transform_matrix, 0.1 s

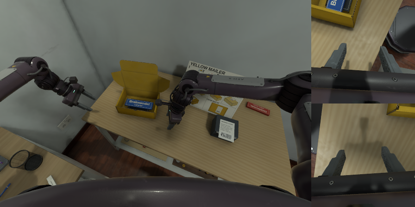R 448 -68 111, 0 17 -98, 100 0 0, 70. L 527 347 157, 0 -57 -82, -100 1 0, 64. Base. Head 0 54. Camera 130 4 719, 58 0 -82, 0 -100 0
right matrix: -0.001 1.000 -0.003 0.448 0.985 0.001 0.175 -0.068 0.175 -0.003 -0.985 0.111; gripper: 0.070
left matrix: -0.009 -1.000 -0.002 0.527 -0.819 0.009 -0.574 0.347 0.574 -0.003 -0.819 0.157; gripper: 0.064
base: 0.000 0.000 0.000
head: 0.001 0.949

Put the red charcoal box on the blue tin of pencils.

right matrix: -0.001 1.000 -0.003 0.448 0.985 0.001 0.175 -0.069 0.175 -0.003 -0.985 0.111
left matrix: -0.008 -1.000 -0.002 0.527 -0.819 0.008 -0.574 0.346 0.574 -0.003 -0.819 0.157
base: -0.026 -0.055 0.068
head: 0.002 0.950
